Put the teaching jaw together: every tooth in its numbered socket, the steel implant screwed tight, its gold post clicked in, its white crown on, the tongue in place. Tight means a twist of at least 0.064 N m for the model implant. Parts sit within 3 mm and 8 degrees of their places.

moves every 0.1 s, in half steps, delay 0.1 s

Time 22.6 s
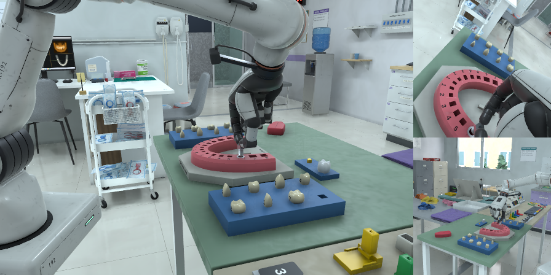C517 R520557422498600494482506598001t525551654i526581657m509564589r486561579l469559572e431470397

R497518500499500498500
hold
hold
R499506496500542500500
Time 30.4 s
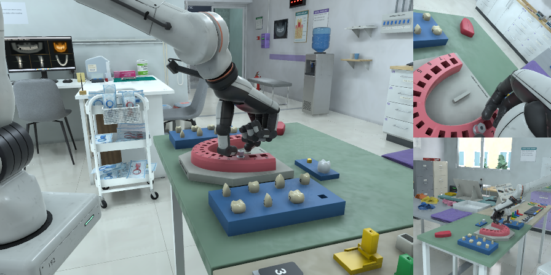C517 R520560421500600499572501569014t525542654i524592656m509562606r486557594l470555585e401461398

R500498500503428500500
R501500502502418503500
R501500502502410503500
R500500503502406503500
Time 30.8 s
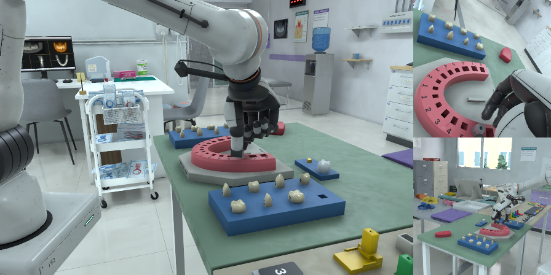C517 R520560422501600500524500597014t525542654i524592656m509562606r486557594l470555585e416464396

R500498503501428504500
R501500502501466504500
hold
R498498497
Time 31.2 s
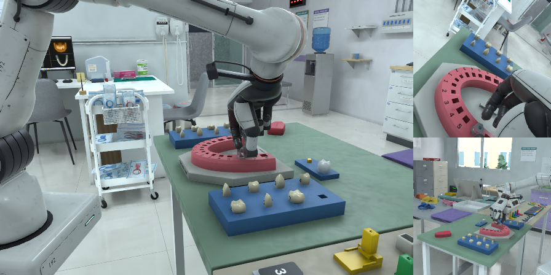C517 R520560422501600501482499598014t525542654i524592656m509562606r486557594l470555585e431470396

hold
R497498500
hold
hold
R497498500
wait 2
R497498500t500503500i500497500
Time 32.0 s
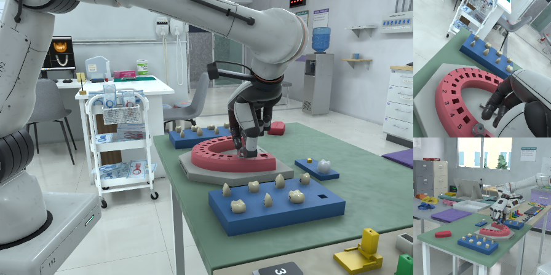C517 R520560422499600501482499598014t525542654i524592656m509562606r486557594l470555585e431471395

Rt500505500i501495500
hold
Ri501495500
Rt500501500i500495500
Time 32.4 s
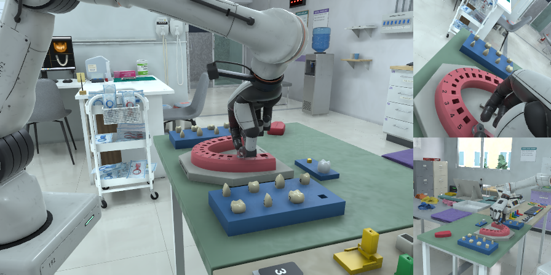C517 R520560422499600501482499598007t525546654i525587656m509562606r486557594l470555585e431471396

Rt500502500i500495500
Rt500503500i500495500
Rt500503500i501495500
Rt500499500i501495500
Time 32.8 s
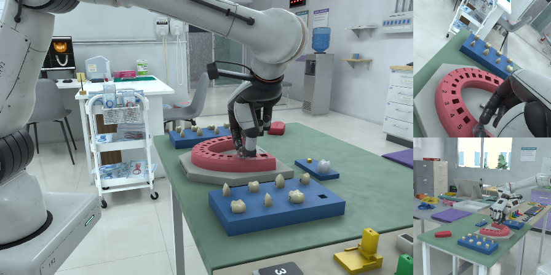C517 R520560422499600501482499598002t525549654i526581657m509562606r486557594l470555585e431471396

Rt500501500i500498499m500500499
Rt500503499i500497498m500500497r500501497l500501498
Rm500499495r500500496l501500496
R498500497500510500500t501505498i501496498m500500495r500500496l501500496
R498500497500548500500m500500496r500500496l500501497
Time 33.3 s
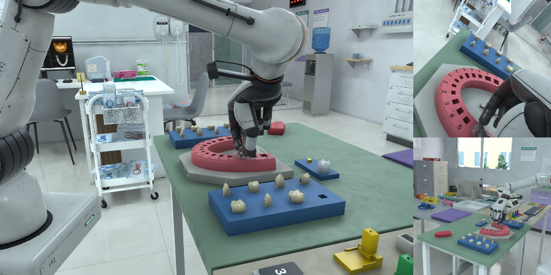C517 R520560422499600501483499599001t524549654i526580657m509562602r486557591l470556582e431471396

R496500495499584498500m500500497r500501497l500501498
R495498494499596498500t500504499m500500498l500501498
R494500495500590497500r500501498
R494500495499580496500
